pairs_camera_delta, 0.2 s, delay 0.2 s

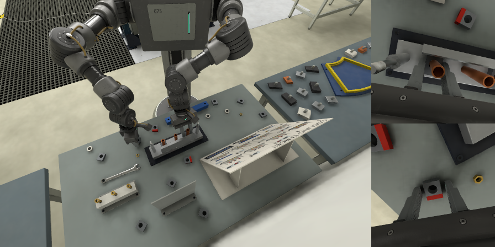R -238 81 811, 1 53 85, 16 83 -53, 42. L 8 49 788, 16 76 63, -90 37 -22, 27. Base. Camera 741, -1 -53 -85

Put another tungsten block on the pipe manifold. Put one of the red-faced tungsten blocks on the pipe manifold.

R: position x=+0 y=+0 z=+1 grip=-42 | L: position x=+0 y=+1 z=+1 rotation rx=+0.1 ry=+0.1 rz=+0.0 grip=+15 | base forward=+0 left=+0 turn_left=+0.0
